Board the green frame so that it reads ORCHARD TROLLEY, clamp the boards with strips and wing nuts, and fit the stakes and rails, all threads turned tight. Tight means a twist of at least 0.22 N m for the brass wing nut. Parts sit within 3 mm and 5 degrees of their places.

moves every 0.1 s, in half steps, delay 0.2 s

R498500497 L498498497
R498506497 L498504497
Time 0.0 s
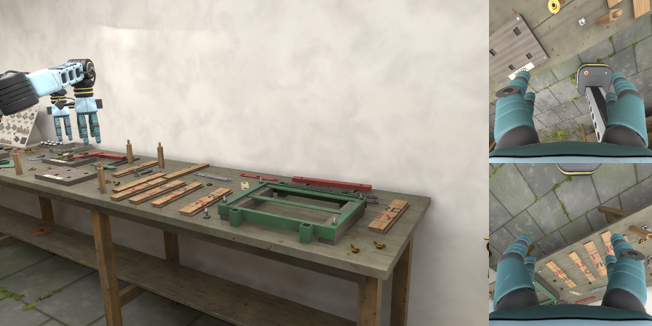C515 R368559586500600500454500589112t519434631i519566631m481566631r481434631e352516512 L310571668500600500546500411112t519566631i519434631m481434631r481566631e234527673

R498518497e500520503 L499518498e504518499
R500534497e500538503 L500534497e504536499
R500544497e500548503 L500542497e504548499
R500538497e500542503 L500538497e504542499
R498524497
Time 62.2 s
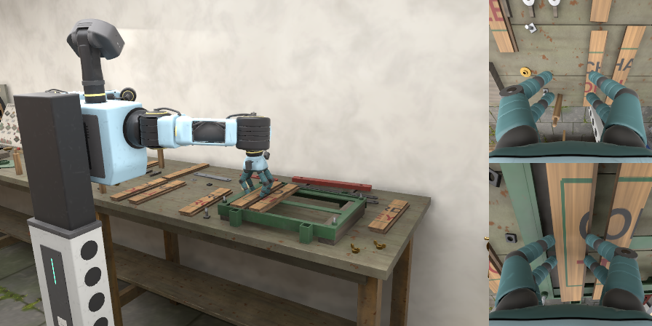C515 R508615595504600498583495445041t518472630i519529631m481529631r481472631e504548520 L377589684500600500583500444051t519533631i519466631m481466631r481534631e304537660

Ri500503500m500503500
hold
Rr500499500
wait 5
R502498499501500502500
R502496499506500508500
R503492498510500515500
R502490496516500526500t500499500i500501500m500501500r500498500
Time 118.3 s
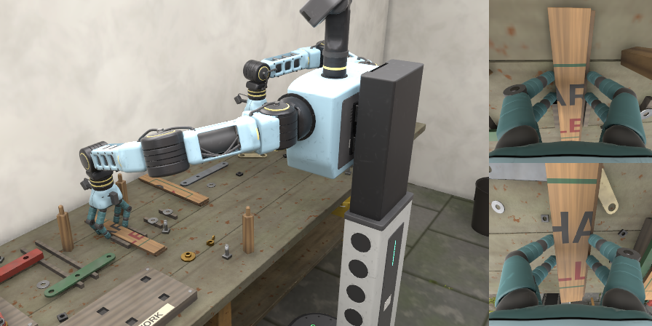C524 R511653648500600500561500579044t519472630i519532631m481532631r481472631e575596690 L408681551504600506559493580042t519530631i519471631m481471631r481529631e460602499

Lt500495499i500509498m500509498r500492499
Lt500495499i500510498m500510498r500491498
Lt500494499i500512497m500511498r500489498
Lt500494499i500513497m500512497r500488497
Lt500493499i500514497m500513497r500487497
R499498498 L503498500t500492498i500515496m500515496r500485496
R491498495 L503490500t500491498i500516496m500516496r500484496
R475498491503500500500 L503480500t500490497i500518495m500517495r500483495
R458498485506500501500 L502470499t500489497i500519494m500519494r500482494
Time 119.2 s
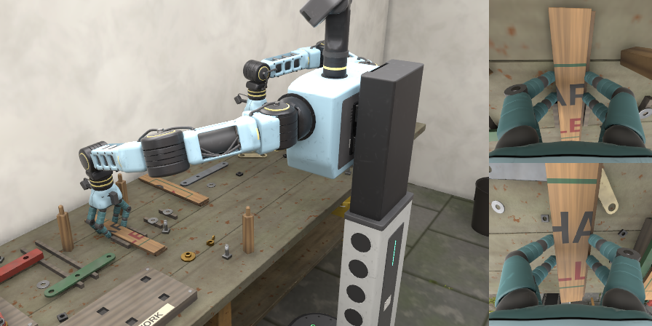C524 R511653647500600500561500579044t519472630i519532631m481532631r481472631e574596690 L408681551504600506559493580037t519526630i519473631m481473631r481526630e460602498

R441496477507498499500 L503454500i500520494m500520494r500480494
R429496475510498500500 L503438500497500500500t500488497i500521493m500521493r500479493e500480497
R428496473510498500500 L503414500496500501500e505474496
R436498477 L503394500494500502500e503468498
R452498482506498501500 L504386502494500505500
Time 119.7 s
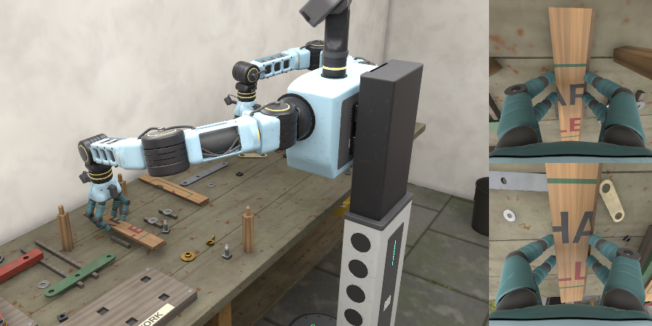C524 R498653643501600505561495579044t519472630i519532631m481532631r481472631e560594684 L408671551503600505559494580036t519526630i519473631m481473631r481526630e461599497

R467498488 L504386502
R482496494504500502500 L504398502494500502500
L506414501
L504436502496500501500
L504456502
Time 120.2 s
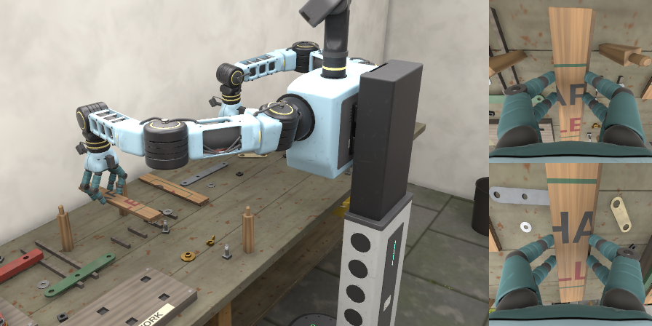C524 R490653641502600508560493580044t519472630i519532631m481532631r481472631e553594679 L408651551501600502559498580036t519526630i519473631m481473631r481526630e462594495

L503472500
L503484500
hold
hold
hold
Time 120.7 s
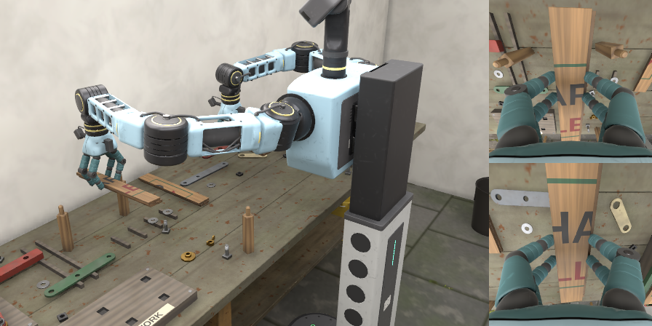C524 R490653641501600508560493579044t519472630i519532631m481532631r481472631e553594679 L408644551500600500559500580036t519526630i519473631m481473631r481526630e462593496

B500498500
B499493500
B497485500
B496476500
R508498504 L508494504498500501500 B495468500
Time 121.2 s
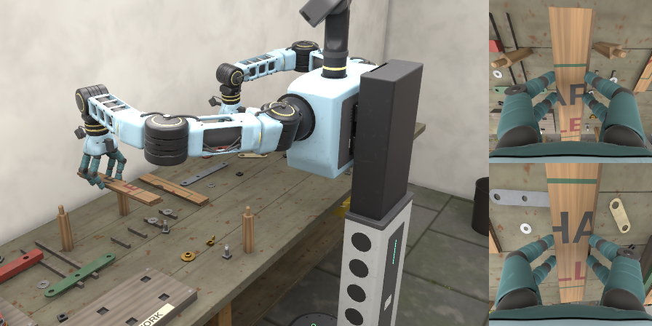C524 R492653642501600509560492579044t519472630i519532631m481532631r481472631e555594682 L409644552501600500559499580036t519526630i519473631m481473631r481526630e464593498

Rt500513497r500524492 B494461500
B492455500
B491449500
B490443500
B490438500
